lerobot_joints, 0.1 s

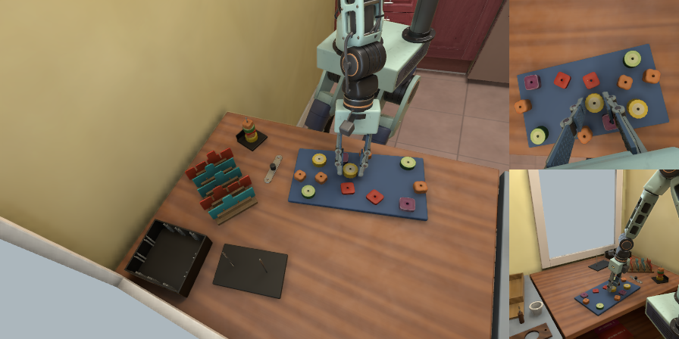R joints -11 22 21 137 -45 10 43, 375 202 48, 23 14 -96, 51 -86 0, 39. Torso joints 306. Base. Camera 794 404 689, -32 -51 -80, -67 72 -19
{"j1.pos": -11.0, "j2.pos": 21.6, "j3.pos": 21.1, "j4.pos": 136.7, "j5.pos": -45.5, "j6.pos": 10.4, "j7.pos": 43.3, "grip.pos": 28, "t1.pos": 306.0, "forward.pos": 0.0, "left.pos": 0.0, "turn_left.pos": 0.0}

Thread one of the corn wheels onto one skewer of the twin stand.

{"j1.pos": 0.5, "j2.pos": 18.2, "j3.pos": 33.3, "j4.pos": 135.6, "j5.pos": -36.7, "j6.pos": 16.4, "j7.pos": 33.9, "grip.pos": 25, "t1.pos": 306.0, "forward.pos": -0.1, "left.pos": 0.1, "turn_left.pos": 0.0}
